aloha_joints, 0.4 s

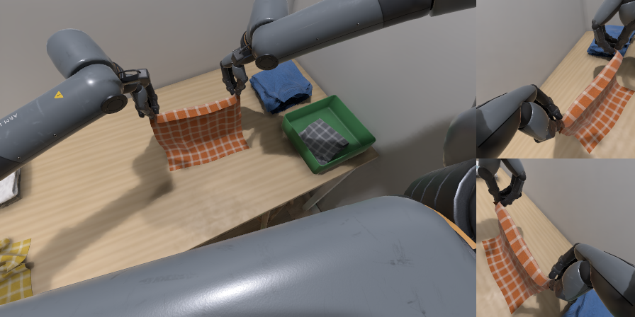R joints 99 68 -113 117 80 -36 46, 554 -133 199, -23 -3 -97, 86 47 -22, 0, tips 17 42 121, 24 57 124, 6 54 123, -13 51 121. L joints 44 57 -50 122 53 -79 57, 525 106 208, -25 -4 -97, -95 21 23, 0, tips 16 -44 121, 24 -57 124, 6 -56 124, -13 -52 121. Torso joints 708. Base. Camera 112 -16 662, 44 -12 -89, -26 -96 0
[0.765, 0.989, -0.873, 2.131, 0.933, -1.379, 0.997, 0.00, 0.016, -0.044, 0.121, 0.024, -0.057, 0.124, 0.006, -0.056, 0.124, -0.013, -0.052, 0.121, 1.720, 1.196, -1.967, 2.034, 1.390, -0.631, 0.799, 0.00, 0.017, 0.042, 0.121, 0.024, 0.057, 0.124, 0.006, 0.054, 0.123, -0.013, 0.051, 0.121, 0.708, 0.000, 0.000, 0.000]

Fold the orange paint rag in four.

[0.767, 0.944, -0.911, 2.016, 0.883, -1.311, 0.946, 0.00, 0.020, -0.062, 0.113, 0.023, -0.042, 0.118, 0.006, -0.050, 0.121, -0.013, -0.052, 0.121, 1.684, 1.108, -1.991, 1.920, 1.366, -0.566, 0.801, 0.00, 0.020, 0.061, 0.112, 0.023, 0.042, 0.118, 0.006, 0.049, 0.121, -0.013, 0.051, 0.121, 0.706, 0.000, 0.000, 0.000]
